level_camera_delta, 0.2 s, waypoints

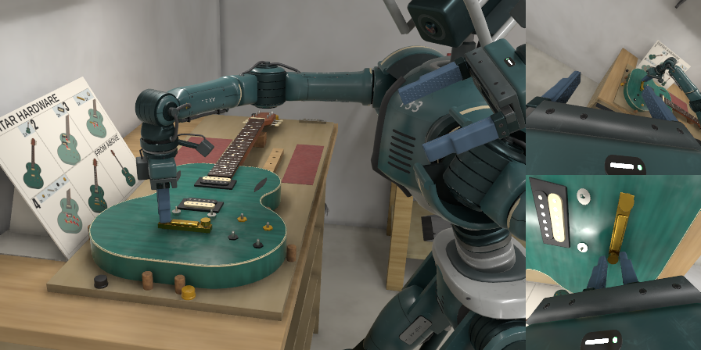R -187 512 1013, 0 100 0, 23 0 -97, 24. L 183 205 644, -88 46 8, -4 -24 97, 110. Base. Camera 616, 0 39 92, 100 -1 0

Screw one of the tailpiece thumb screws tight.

R500500500500462500500 L500500500 B500500500
